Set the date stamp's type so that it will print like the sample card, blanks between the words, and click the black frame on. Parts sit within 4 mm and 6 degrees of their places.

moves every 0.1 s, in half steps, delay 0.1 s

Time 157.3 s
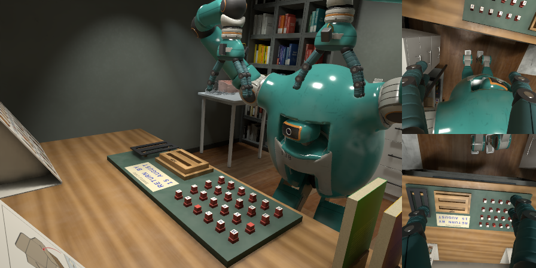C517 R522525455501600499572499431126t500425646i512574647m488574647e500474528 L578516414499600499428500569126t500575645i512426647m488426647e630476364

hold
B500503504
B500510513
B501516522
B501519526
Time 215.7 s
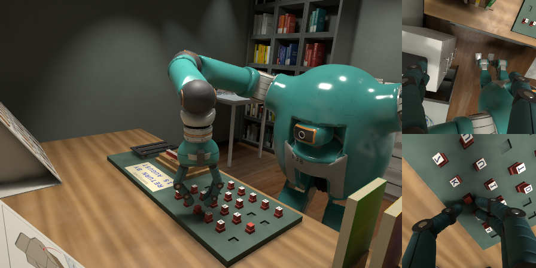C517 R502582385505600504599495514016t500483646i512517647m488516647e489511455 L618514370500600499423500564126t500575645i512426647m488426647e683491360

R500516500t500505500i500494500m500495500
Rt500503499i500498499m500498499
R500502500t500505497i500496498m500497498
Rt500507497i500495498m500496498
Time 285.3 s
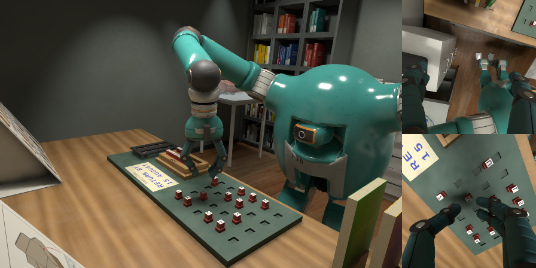C517 R506570397505600506599494513024t500479646i512520647m488520646e491492464 L618514370500600499423500564126t500575645i512426647m488426647e683491360

R531502396496498499500
R532508399
R527516413
R521530434
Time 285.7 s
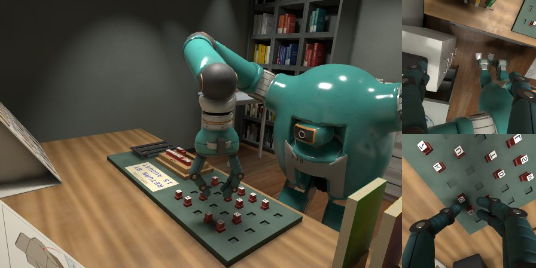C517 R513572375505600505599494514024t500479646i512520647m488520646e501499445 L618514370500600499423500564126t500575645i512426647m488426647e683491360

R511536457496500501500
R503532480
R501522496
R500510500
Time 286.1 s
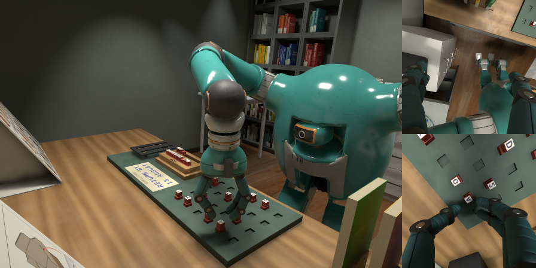C517 R514579369505600504599495514024t500479646i512520647m488520646e505504440 L618514370500600499423500564126t500575645i512426647m488426647e683491360

hold
hold
hold
R499516502t500506500i500495500m500496500
R499532502
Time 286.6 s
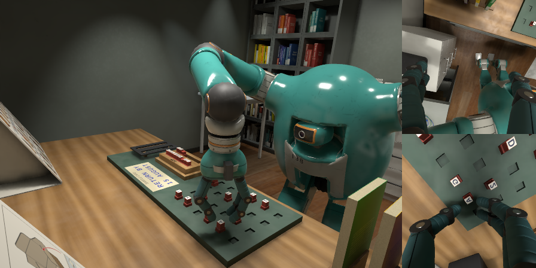C517 R514580369505600503599495514022t500480646i512519647m488519646e504504440 L618514370500600499423500564126t500575645i512426647m488426647e683491360

R498530501i500495500m500496500
R500516500t500506500i500495500m500496500
R500506500t500505500i500495500m500496500
Ri500495500m500496500
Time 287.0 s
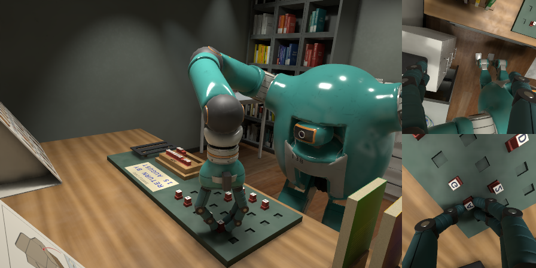C517 R514585369505600503599495514010t500487646i512513647m488514646e504507439 L618514370500600499423500564126t500575645i512426647m488426647e683491360

Rt500501500i500499500m500496501
R500498500t500503499i500498499m500499500
R500490500t500507497i500495498m500498499
R500480500t500508497i500494498m500498498
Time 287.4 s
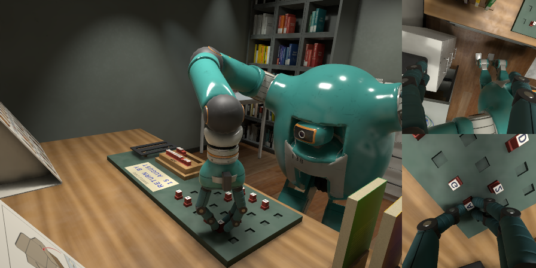C517 R514584369505600503599495514006t500488646i512513647m488511646e504506439 L618514370500600499423500564126t500575645i512426647m488426647e683491360

R499462504i500493497m500497498
R496448514i500492497m500498499
R489446541
R480454570
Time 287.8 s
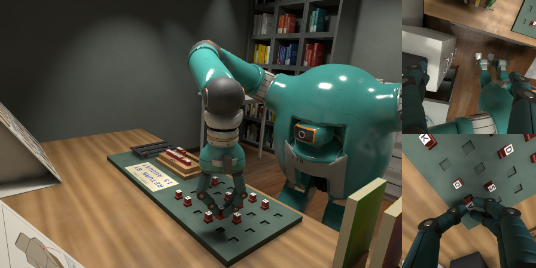C517 R513574373505600503599495514004t500490645i512513647m488509645e501500444 L618514370500600499423500564126t500575645i512426647m488426647e683491360

R474470591
R471486602502500499500e451466591
R470496606e456472594
R470500606
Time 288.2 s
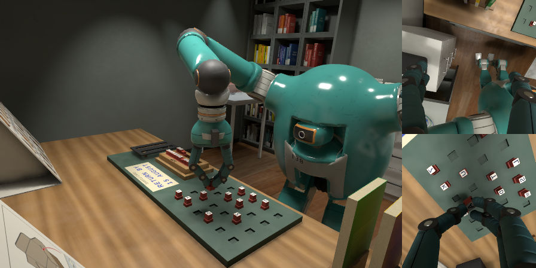C517 R507570395505600503599495514004t500490645i512513647m488508645e491492464 L618514370500600499423500564126t500575645i512426647m488426647e683491360

R470500606
R470502606
R469500604
R470500606
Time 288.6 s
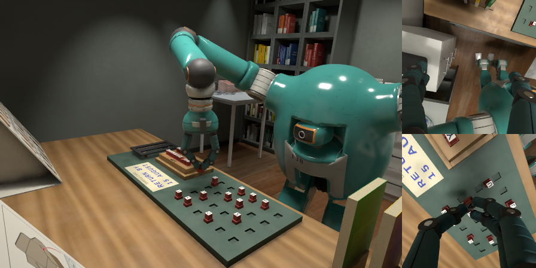C517 R501570419505600503599495514004t500490645i512513647m488508645e484491487 L618514370500600499423500564126t500575645i512426647m488426647e683491360

R470500606
R471500604e496516609
R471502602e502524610
R473502595502498499500e508528602
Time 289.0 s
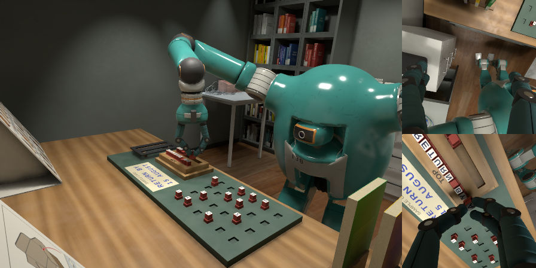C517 R495570442505600503599495514004t500490645i512513647m488508645e483496512 L618514370500600499423500564126t500575645i512426647m488426647e683491360

R479506579
R484512559
R490516536
R495516518
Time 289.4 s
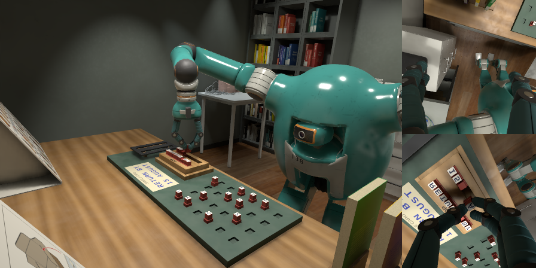C517 R491572456505600504599495515004t500490645i512513647m488508645e485501527 L618514370500600499423500564126t500575645i512426647m488426647e683491360

R498510507
hold
hold
R496504501499502496500
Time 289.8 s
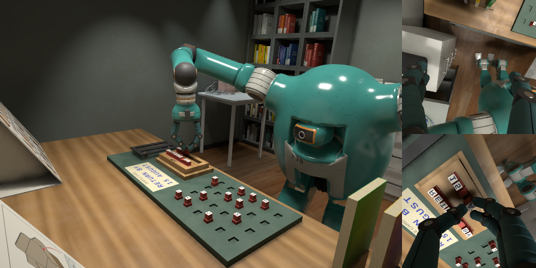C517 R491573457505600504599495515004t500490645i512513647m488508645e485502528 L618514370500600499423500564126t500575645i512426647m488426647e683491360

R493506504500504494500
R495508504501504496500
R499508502
R500510500
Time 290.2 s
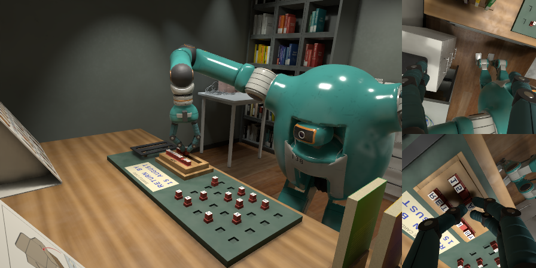C517 R490575457508600504599492513004t500490645i512513647m488508645e485503528 L618514370500600499423500564126t500575645i512426647m488426647e683491360

R500510500t500505498i500491496
R501510502
R499510502
R499510502
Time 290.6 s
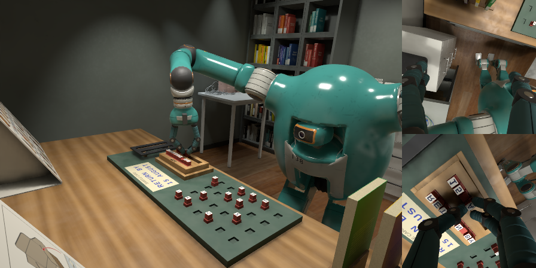C517 R490577457508600504599492513004t500490645i512513647m488508645e485503528 L618514370500600499423500564126t500575645i512426647m488426647e683491360

R498508501
hold
R500502500
hold
hold
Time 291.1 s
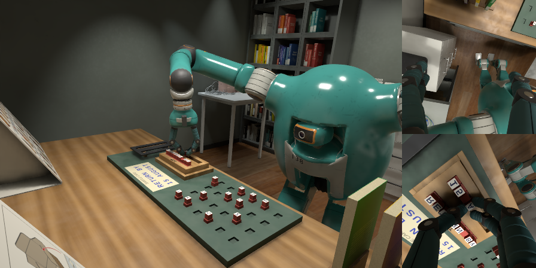C517 R490578458508600504599492513004t500490645i512513647m488508645e485503528 L618514370500600499423500564126t500575645i512426647m488426647e683491360

Rt500502499i500495498
Rt500501500i500499500
Rt500498500i500501500m500502500
Rt500497500i500503500m500503500
Rt500496500i500504499m500505500
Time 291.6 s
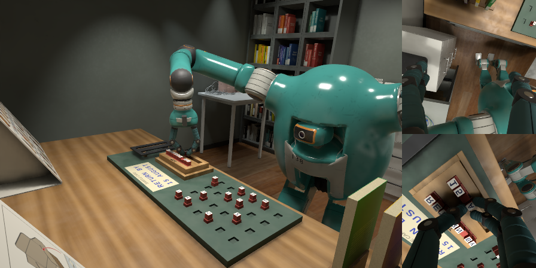C517 R490578458508600504599492513007t500488645i512515647m488510645e485503528 L618514370500600499423500564126t500575645i512426647m488426647e683491360

Rt500490500i500507500m500508501
Rt500489500i500505500m500507501
Rt500489500i500503500m500506501
Rt500492501m500504501
